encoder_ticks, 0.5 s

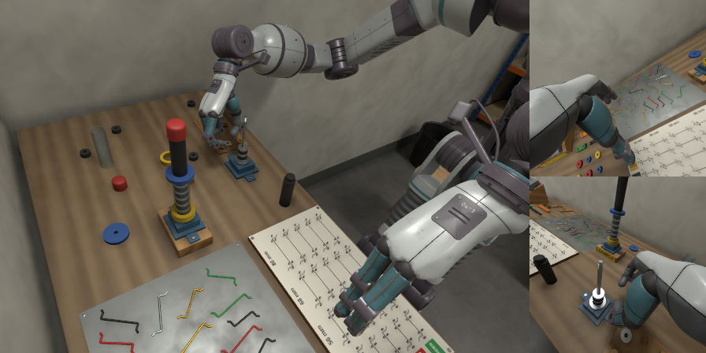R joints 5 42 16 114 71 -76 -6, 514 -401 74, -11 32 -94, 94 33 0, 19, tips 24 31 133, 26 86 136, 8 54 93. L joints 65 47 -49 132 41 -99 62, 583 143 256, 0 0 -100, -100 0 0, 119, tips 21 13 152, 30 -130 154, 6 -130 154. Torso joints 539. Base. Camera 874 216 644, -46 -56 -69, -83 55 11
2103,2528,2230,3343,2854,1182,1978,19,24,31,133,26,86,136,8,54,93,2788,2581,1489,3548,2518,916,2755,119,21,13,152,30,-130,154,6,-130,154,539,0,0,2048

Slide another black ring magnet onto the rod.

2247,2552,2175,3142,2861,1203,1926,19,24,31,133,26,86,136,8,55,93,2788,2581,1488,3547,2518,916,2755,119,21,13,152,30,-130,154,6,-130,154,539,0,0,2048
